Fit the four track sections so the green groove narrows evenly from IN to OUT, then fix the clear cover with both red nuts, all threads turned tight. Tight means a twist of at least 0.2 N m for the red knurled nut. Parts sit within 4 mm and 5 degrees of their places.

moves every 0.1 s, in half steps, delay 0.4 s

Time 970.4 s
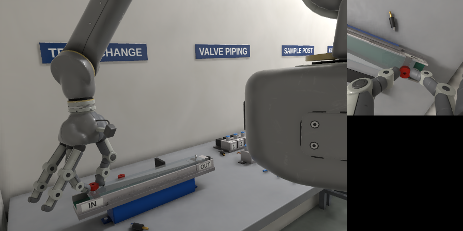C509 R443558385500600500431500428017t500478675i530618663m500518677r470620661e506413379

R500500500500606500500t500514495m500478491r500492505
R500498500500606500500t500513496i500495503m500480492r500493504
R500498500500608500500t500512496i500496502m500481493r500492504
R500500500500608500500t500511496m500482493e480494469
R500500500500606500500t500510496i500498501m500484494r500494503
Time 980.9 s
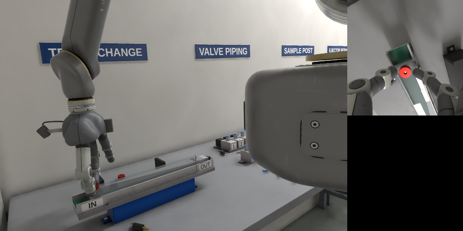C509 R443558386500600500467500595031t500472676i530622659m500526678r470624657e494407360

R502502500498394500500
R500500500498394500500
R498500498500394500500
R500500498500394500500
R502500500500394500500t500501500i500502498m500498500
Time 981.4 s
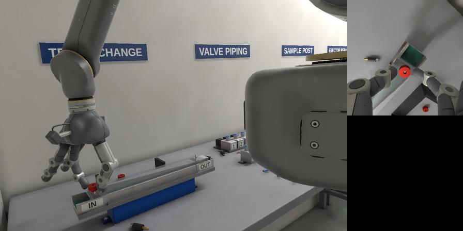C509 R443558386500600500405500531031t500472676i530622659m500526678r470624657e499408368

R500500502500392500500t500503499m500495498
R500500500500394500500t500501500m500499500
R500500498500408500500t500505500i500503497m500496500
R500500500500430500500m500497501
R500500500500476500500t500501500m500498500
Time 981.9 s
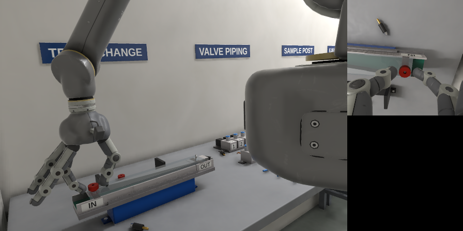C509 R443558386500600500425500434030t500472676i530622660m500525678r470624657e505411377

R500500500500526500500t500509496i500501499m500485494r500497503
R500500498500568500500t500517493i500498502m500472487r500493506
R500500500500594500500t500521491i500494505m500469485e485490479
R500498500500606500500t500521491i500492506m500469485r500492506
R500498500500608500500i500492506r500492506
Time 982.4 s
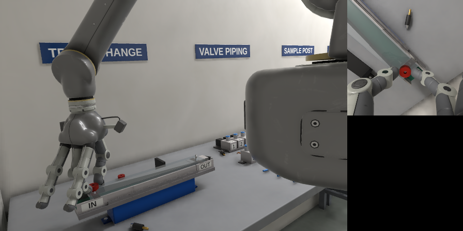C509 R443558386500600500471500404023t500476676i530621660m500522678r470624657e508414382

R500498500500608500500t500521492i500494504m500469485r500492506
R500498500500608500500t500520492i500494504r500492505
R500500500500608500500i500495503m500470486r500492505
R500500500500606500500t500519492i500494503m500471486r500492505
R500498500500606500500t500518493i500495503m500472487r500492505e482492471
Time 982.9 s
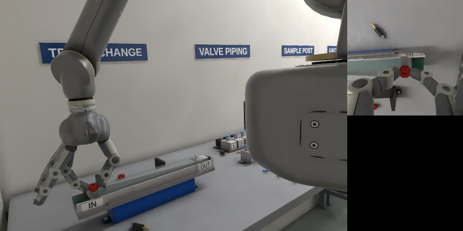C509 R443558385500600500406500465017t500478674i530612667m500519677r470613666e504411376

R500498500500608500500i500495503r500494503
R500500500500608500500i500494503
R500500500500606500500i500497502m500473488
R502498500502606500500t500517493i500498501r500497501
R502498500502608500500i500498501r500496501
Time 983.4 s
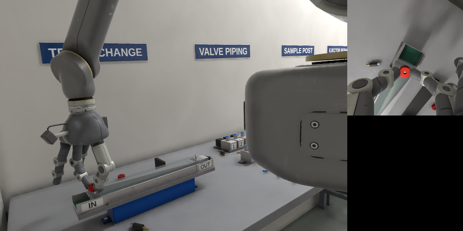C509 R443558386500600500422500562017t500478674i530604672m500519677r470601674e498408367

R500500500500608500500i500499500r500496501
R500498500500606500500t500516494i500499500m500474489e482500469
R502498500500606500500i500499500
R502500500502608500500i500498501
R500500500502606500500t500515494i500497501m500476489
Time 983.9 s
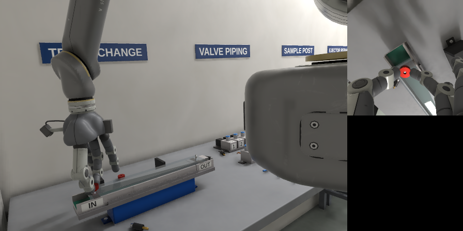C509 R443558386500600500514500599017t500478674i530599675m500519677r470595676e491407357

R500498498500606500500m500477490
R500500498500608500500t500514495m500478491
R500500500500608500500i500499500m500479491
R500498498500606500500t500513495e478510461
R500500500500606498500t500512496m500481492
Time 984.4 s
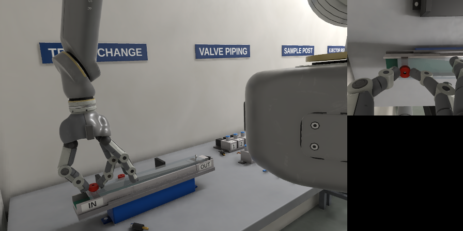C509 R444558386500600500592500539017t500478675i530596676m500519677r470594676e485408347

R500500500500592498500t500505498m500491497
R500500500502572500500t500499500m500501500
R500500500502544500500t500498500m500502500
Rt500497500m500502500
Rt500497500m500502500
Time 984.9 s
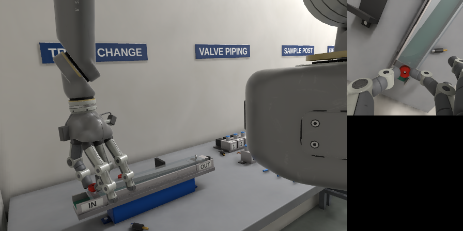C509 R443558385500600499577500436017t500478675i530594676m500519677r470594676e477412334

Ri500502499m500502500r500502499
Rm500502500
R500500500500482500500i500511495m500502500r500511495
R502500500500460500500t500499500i500520489m500502500r500519490
R502500502500434500500t500498501i500520488r500517490e518486535
R502500500500410500500i500516489r500516489
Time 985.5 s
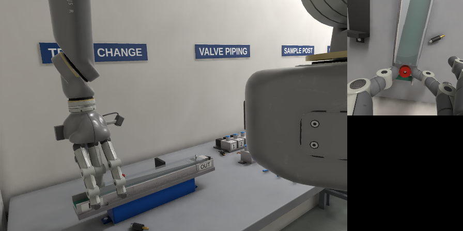C509 R443558385500600500563500423025t500474675i530594676m500523678r470594676e476413331

R500498502500400500500i500511491r500512491
R500500500500400500500i500508494m500501500r500509493
R498500500500400500500i500505496r500506496
R500498500498400500500
R500498502498398500500
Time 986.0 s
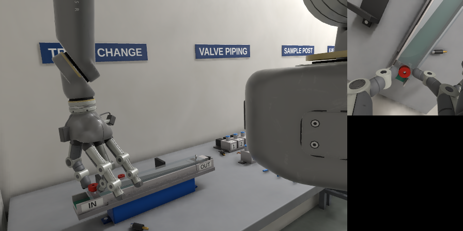C509 R444558386500600500592500461029t500473675i530616664m500525678r470614665e479410337

R500500502500398500500e525494543
R500500500500400500500
R500500498500400500500r500501499
R500500500500400500500
R500500500500400500500
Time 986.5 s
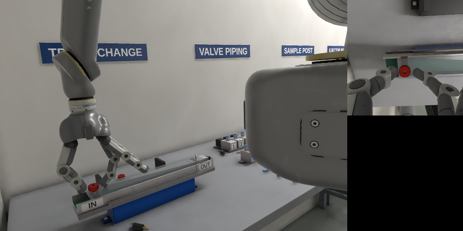C509 R444558386500600500584500554031t500472676i530625657m500526678r470624658e486408348

R500500500498400500500r500502498
R500500500498398500500
R500500500500400500500
R500500500500400500500
R500500500500400500500e524508539
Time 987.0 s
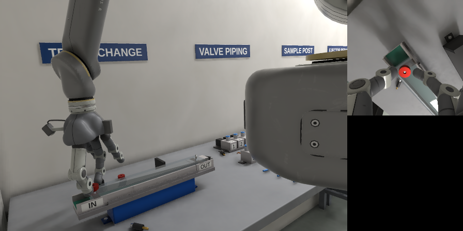C509 R443558386500600501502499600031t500472676i530625657m500526678r470623658e491407357

R502500500500400500500
R502500500500400500500
R500500498500400500500
R500500500500400498500
R500500500500398498500
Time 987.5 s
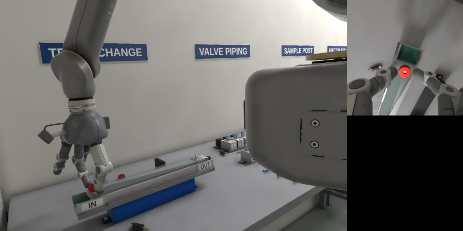C509 R443558386500600500418500558031t500472676i530625657m500526678r470623659e498408367

R500500500500400500500
R500500500500400500500
R500500500500400500500
R500500500500400500500t500501500m500499500r500502498
R502502500500412500500t500503499m500496499r500501499e520516529
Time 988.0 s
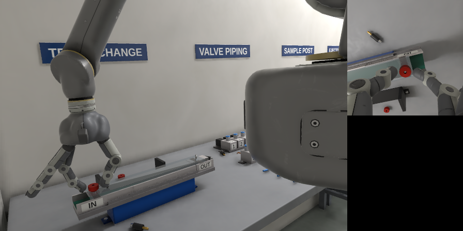C509 R443558386500600500406500465031t500472676i530625657m500526678r470623659e503411375

R500502500500432500500t500501500m500500501r500502498
R500502500500460500500t500505500m500496500
R500500500500486500500
Rm500495500
Rt500501500m500496500
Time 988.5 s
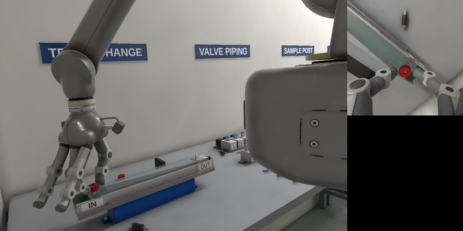C509 R443558385500600500472500404029t500473676i530625657m500525678r470622659e509414383

Rt500502499m500498499
Rt500513496i500498502m500482493r500500499
Rt500523490i500494505m500467483r500497503
Rt500528487i500491508m500460478r500493505
R500500500500516500500i500492507r500493505
R500500500500538500500t500527487i500492506m500460478r500492506
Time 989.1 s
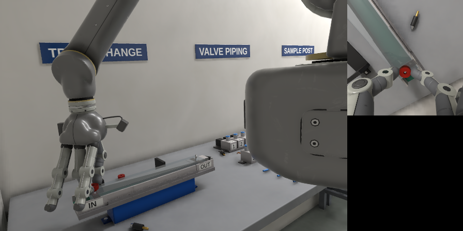C509 R444558385500600500490500400022t500476676i530625657m500521678r470622659e510415384

R500500500500560500500i500492506r500492505
R500500500500578500500r500492505
R500500500498586500500
R500500500500588500500i500499500r500493504
R498500500500588500500
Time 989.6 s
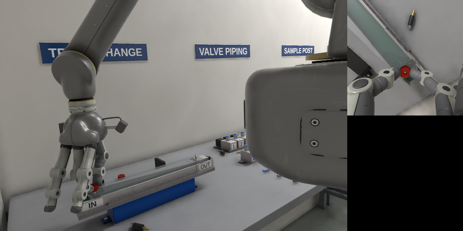C509 R444558386500600500477500403017t500479675i530614666m500519677r470613667e509415383

R498500500500588500500r500494503
R498500500500588500500i500495503r500496502
R498500502500588500500i500493504r500497501
R498500506500588500500r500497501e489492479
R500500504500588500500
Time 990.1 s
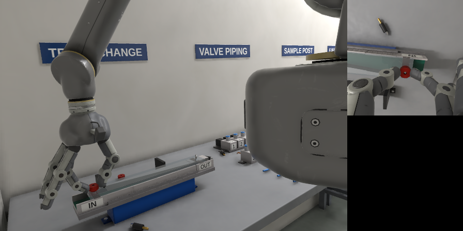C509 R444558385500600500415500448017t500479675i530607671m500520677r470602673e504412377

R500500502500584500500i500497501r500497501
R500500502502576500500
R500500502502564500500i500497501
R500500502500556500500i500496502
R500500502500544500500
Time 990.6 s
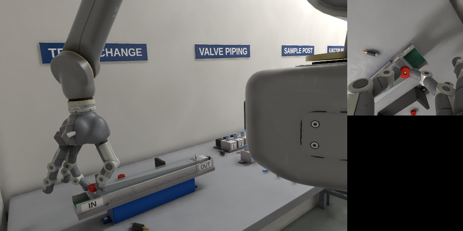C509 R443558385500600500407500536016t500479674i530601674m500519677r470596676e499409369

R500502502500534500500
R500502502500522502500
hold
R504502504
hold
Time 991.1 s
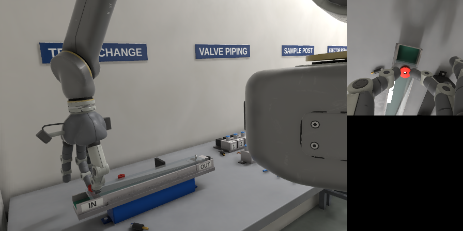C509 R443558385500600500434500575017t500479675i530596676m500519677r470594676e496408365

Rt500524489m500464481
R504500504t500511496m500483493
R504498504t500499500m500500501
R504490508t500498500m500501500
R503482512502496498500t500497500m500502500
R502480526500486500500t500497500m500503499
R499484544500474500500t500495500i500511494m500506500r500511494
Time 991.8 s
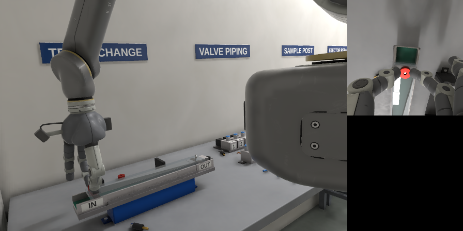C509 R443558385499600500442500581017t500479675i530595677m500519677r470594676e496408364

R500492568500462500500t500495500i500517491m500506500r500520489
R501498586500454500500t500496501i500517490r500520488
R500504594500450500500i500516489m500503501r500515490
R500506600500448500500i500512491r500512491e526542564
R500508600500446500500t500499500i500511491e526548564
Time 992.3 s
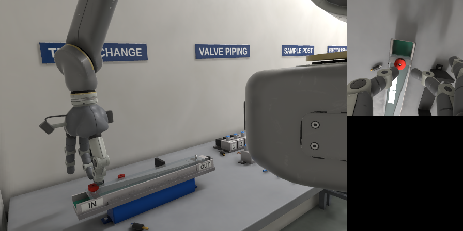C509 R443554391500600500434500575025t500474675i530597676m500523677r470596675e499407366

R500512602500446500500r500506495
R500518600500446500500
R500522596502446502500i500504496
R500530594502448502500r500501499
R500540590502452500500
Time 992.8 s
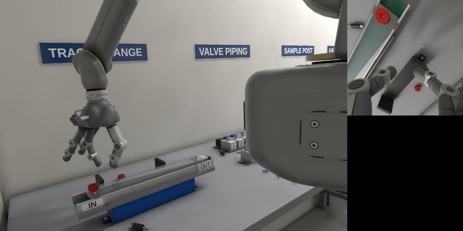C509 R444555420500600500405500531035t500470676i530622659m500528678r470622659e507420386

R501552574502460500500
R500560556500470502500
R500552532502482502500
R499540514502492502500
R498522502
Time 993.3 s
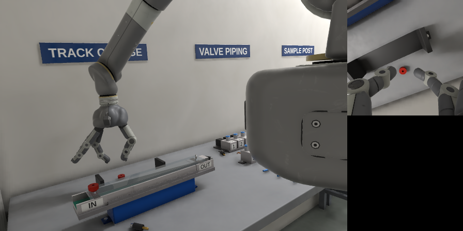C509 R444562443500600500401500487035t500470676i530622660m500528678r470624657e508436396

hold
R498500500502500500500
hold
hold
R500506500
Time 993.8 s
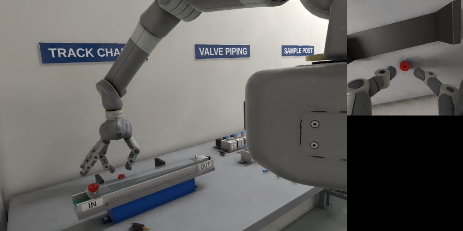C509 R444574452500600499404500471035t500470676i530622660m500528678r470624657e507450400

R500516500t500501500i500503497m500498500
R500524500t500503499m500494498r500499501
R500524500t500501500m500499500r500501500
R500520500t500504500m500495500
R500516500
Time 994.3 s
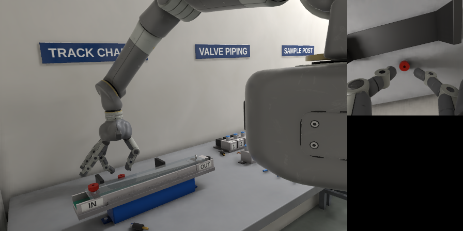C509 R444575452500600500404500471035t500470676i530622660m500528678r470624657e507450400

R500512500t500504500m500495500
Rt500504500m500496500
Rt500504500m500497500
Rt500501500
R502500500t500511496i500502499m500481492r500496504
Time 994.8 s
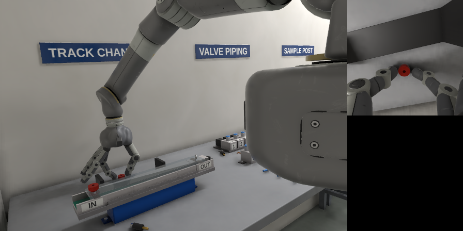C509 R444581452500600500404500471026t500473675i530621661m500523678r470625656e506454400

R502488500t500521491i500498502m500466483r500493506
R502472498t500527487i500494505m500460477r500493506
R512444495500494500500i500492506m500462479r500492506
R527420490500484500500t500527488i500492506m500461479r500492506
R549412485500474500500i500493505r500492506e554412499
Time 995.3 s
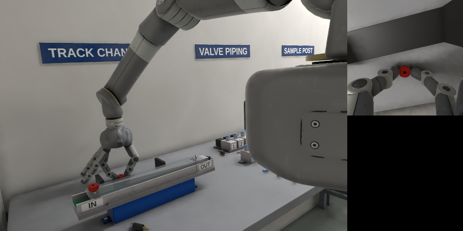C509 R444581452500600500404500471019t500476675i530621660m500518677r470624658e506454400

R569420478498464498500i500492505m500461478r500492505
R584436473498454498500m500460478r500492505
R594450470498448500500t500525489i500494503r500492505
R600464468498444498500i500494503r500492505
R604474467498444498500i500494503r500493504
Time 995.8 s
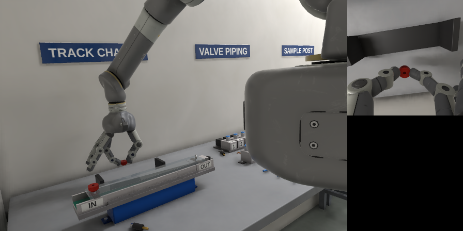C509 R452563449500600501410500457016t500478674i530611668m500518677r470612667e517434399

R604484465498442498500i500494503r500496502
R606490465498442500500i500494503
R606494465498442500500i500495502r500498501e583466487
R604498465500444498500e581472485
R592504470500450498500e567480484
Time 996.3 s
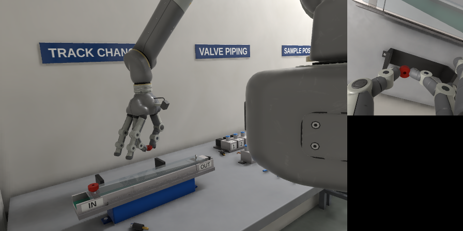C509 R475552442500600501438500422016t500478674i530602673m500518677r470601674e535418396

R577508475498458500500
R553510483498470500500
R531514490500482498500
R514510495500492498500
R504504498
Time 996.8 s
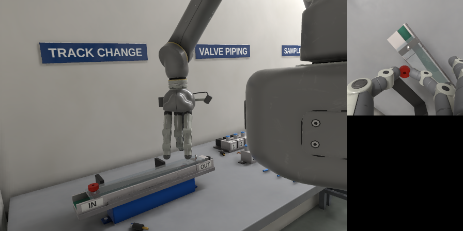C509 R503551432500600501486501401016t500478674i530595676m500518677r470598675e556409392

hold
hold
R500504500
R500508500
R500508500
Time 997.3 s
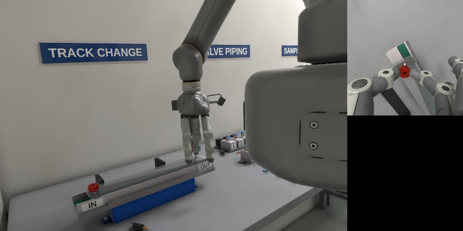C509 R511554430500600500503500400016t500478674i530595676m500518677r470598675e561408391

R500508500
R498508498
R498508498
R500510500
R500508502500504500500t500523490m500463480r500499500
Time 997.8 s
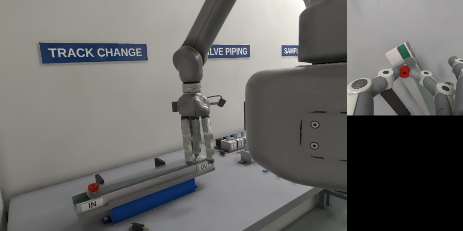C509 R511555430500600500503500400016t500478674i530595676m500518677r470598675e561409392

R500502500500526500500t500520492m500467483
R500500500500552500500t500518493m500470486r500499500
R500500500500578500500t500517494m500472488r500498501
R500500500500598500500t500516495m500474489
R500500500502606500500t500515495m500476490
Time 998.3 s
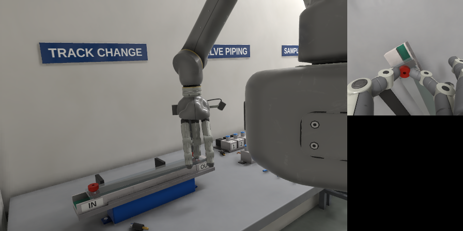C509 R511557429500600500501500400016t500478674i530595676m500518677r470597676e560411393

R500500500502606500500t500514495m500478491
R500502500500606500500t500512496m500480492
R500502500500608500500t500511496m500482493
R500500500500608500500t500510497m500484494
R500500500500606500500t500509497m500485494
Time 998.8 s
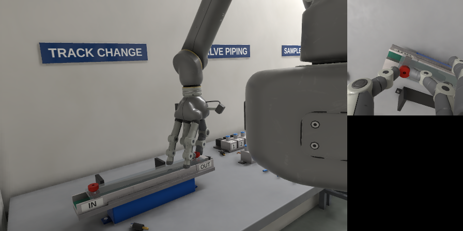C509 R511557430500600500432500427017t500477675i530595676m500518677r470595676e553407390

R500502500500606500500
R500502500500608500500t500508497m500486495e469496492
R500502498500608500500m500487495
R500502498500606500500
R500502498500606500500t500509497m500486495
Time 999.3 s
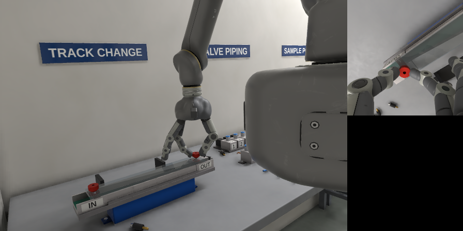C509 R511557430500600500402500521018t500477675i530595676m500518677r470595677e542404387

R500502498500608500500m500485494
R500502498498608500500
R500502498498606500500
R500502498500606500500t500510497m500484494
R498502498500606500500m500483494
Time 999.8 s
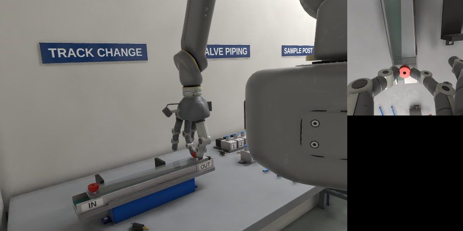C509 R511557430500600501468500595018t500477675i530595676m500519677r470595677e532403384

R498502498500608500500t500511496
R498502498500608500500t500510496
R498502498500606500500
R498502500500606500500t500509497m500484494
R498502500500606498500e457512483
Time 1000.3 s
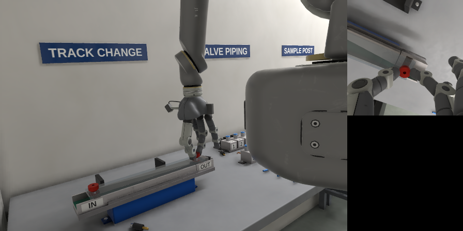C509 R512557430500600500565500576018t500477675i530595676m500519677r470595677e522404380

R498502500500604498500
R498502500500588500500
R498502500500564500500
R500502500500534500500
hold
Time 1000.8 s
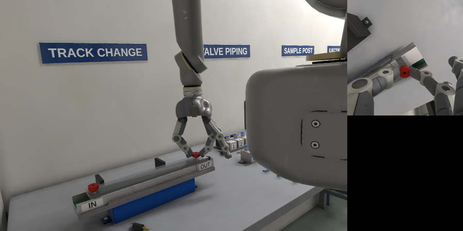C509 R512557430500600500599500483018t500477675i530595676m500519677r470595677e510406375

hold
Rt500507498m500488496
Rt500502499m500496499
Rt500499500m500501500
Rt500498500m500502500
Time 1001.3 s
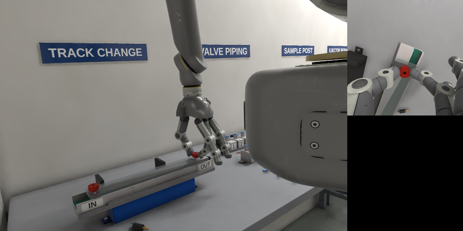C509 R511557430500600500578500437018t500477675i530595676m500519677r470595677e503408372

R500502500500496500500t500499500m500500499
R500500500500476500500t500499500m500501500
R500500500500450500500t500497500m500503500
R500500500500424500500t500498500
R500500500500404500500i500507497m500504500r500507496
R500500500500396500500t500499500i500518490r500517491
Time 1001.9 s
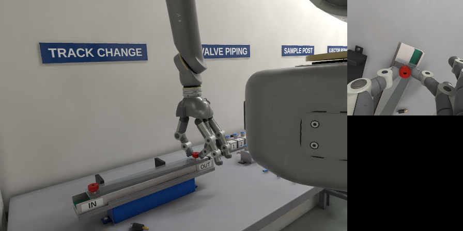C509 R511558430500600500580500440022t500475675i530595676m500521677r470595677e503408373

R500500502500396500500t500499500i500520488r500517490
R500500500498396500500i500518488r500516489
R500498500498396502500t500499500i500513490r500513491
R500498500500398502500i500509493r500512491
R500500500500398500500i500506495
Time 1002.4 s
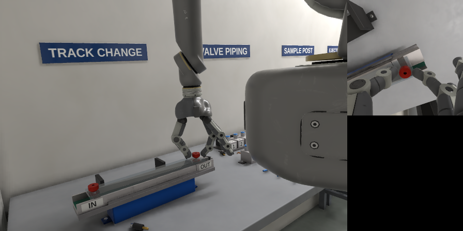C509 R511558430501600500598499519029t500473675i530606671m500525678r470606671e512405376

R500500500500396500500r500504497e545498519
R500500500500396500500
R502500500500396500500
R500500500498396500500r500501499
R498500500498396500500
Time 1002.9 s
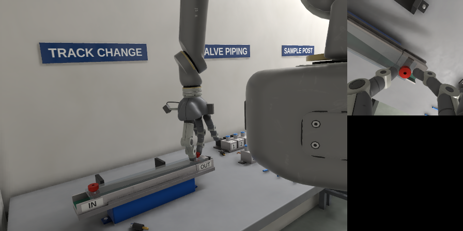C509 R511558430500600500537500593030t500472675i530623658m500526678r470624658e523404380

R500500500500398500500r500502498
R500500500500398500500
R500500498500396500500
R500500500500396500500
R500500500500398500500t500499500r500502498
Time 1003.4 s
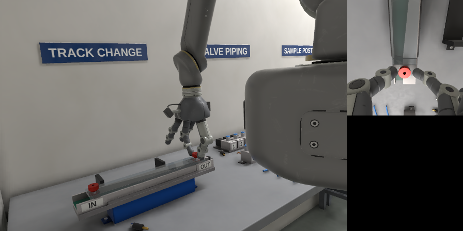C509 R511558430500600500441500581030t500472675i530624657m500526678r470623659e534404385

R500500500498396500500t500504499i500499501m500493498r500501499
R500500498498400500500t500502500i500501500m500498500r500502498
R500500500500418500500t500504501m500497501
R500500500500442500500t500503501m500498501
R500500500500490500500t500500501m500499500
